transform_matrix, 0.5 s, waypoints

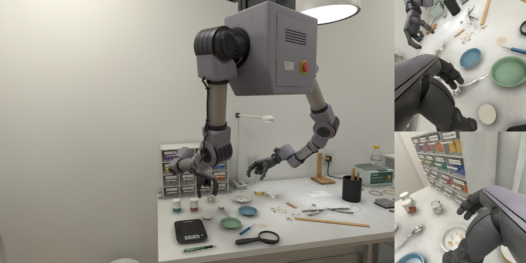R 332 -339 898, -3 70 -71, 100 4 0, 70, tips 15 4 125, 24 89 125, 5 89 125, -11 40 66, -27 38 60. L 359 -7 875, 0 0 -100, 26 97 0, 64, tips 15 -7 124, 24 -86 125, 5 -86 125, -11 -40 66, -27 -38 59. Base. Camera -511 742 1332, 77 -62 -13, -63 -78 -3
right matrix: -0.029 0.999 -0.028 0.332 0.708 0.040 0.705 -0.339 0.705 0.000 -0.709 0.898; gripper: 0.070; thumb: 0.015 0.004 0.125; index: 0.024 0.089 0.125; middle: 0.005 0.089 0.125; ring: -0.011 0.040 0.066; little: -0.027 0.038 0.060
left matrix: -0.965 0.262 -0.003 0.359 0.262 0.965 0.001 -0.007 0.003 0.000 -1.000 0.875; gripper: 0.064; thumb: 0.015 -0.007 0.124; index: 0.024 -0.086 0.125; middle: 0.005 -0.086 0.125; ring: -0.011 -0.040 0.066; little: -0.027 -0.038 0.059
base: 0.000 0.000 0.000

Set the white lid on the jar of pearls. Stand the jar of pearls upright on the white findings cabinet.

right matrix: -0.029 0.999 -0.028 0.332 0.708 0.040 0.705 -0.339 0.705 0.000 -0.709 0.858; thumb: 0.015 0.004 0.124; index: 0.025 0.089 0.125; middle: 0.005 0.090 0.125; little: -0.027 0.037 0.060
left matrix: -0.965 0.262 -0.003 0.359 0.262 0.965 0.001 -0.007 0.003 0.001 -1.000 0.835
